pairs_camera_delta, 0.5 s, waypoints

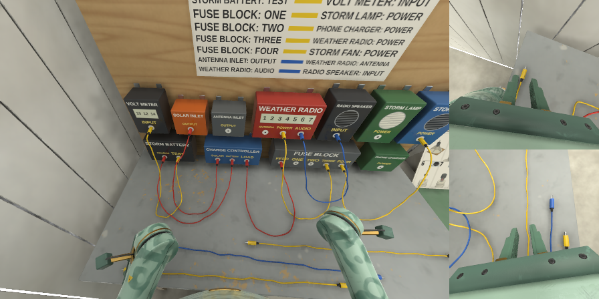R 382 284 542, 57 50 65, 12 73 -67, 23. L -267 328 501, -58 58 57, -6 -74 68, 23. Base. Head 0 47. Camera 1476, 0 -68 -74

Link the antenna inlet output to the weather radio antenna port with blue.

R: position x=+0 y=+0 z=+0 | L: position x=+0 y=+0 z=+0 | base forward=+10 left=-31 turn_left=-12.2
